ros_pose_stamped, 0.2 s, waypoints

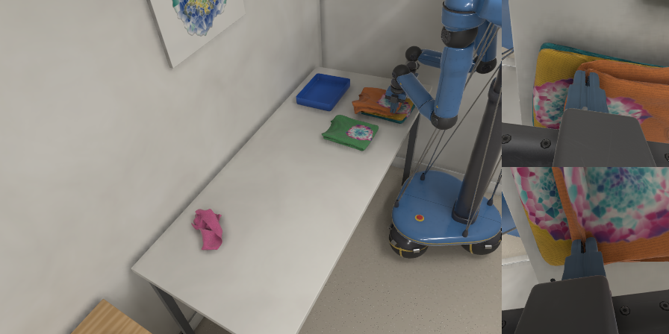R 322 -126 873, 8 13 -99, 100 0 8, 3. L 325 15 871, 8 -6 -99, 100 0 8, 3. Base. Camera -90 1655 2086, 49 -55 -68, -83 -53 -16
right_pose: {position: {x: 0.3220, y: -0.1261, z: 0.8729}, orientation: {x: -0.704, y: -0.706, z: -0.077, w: 0.019}}
right_gripper: {position: 0.0030}
left_pose: {position: {x: 0.3252, y: 0.0150, z: 0.8711}, orientation: {x: 0.707, y: 0.705, z: 0.010, w: 0.049}}
left_gripper: {position: 0.0026}
base: {forward: 0.0000, left: 0.0000, turn_left: 0.000}

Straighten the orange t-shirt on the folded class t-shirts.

right_pose: {position: {x: 0.3100, y: -0.1271, z: 0.8726}, orientation: {x: -0.703, y: -0.706, z: -0.088, w: 0.004}}
right_gripper: {position: 0.0055}
left_pose: {position: {x: 0.3132, y: 0.0140, z: 0.8708}, orientation: {x: 0.707, y: 0.704, z: 0.021, w: 0.064}}
left_gripper: {position: 0.0000}
base: {forward: -0.0001, left: 0.0000, turn_left: 0.000}
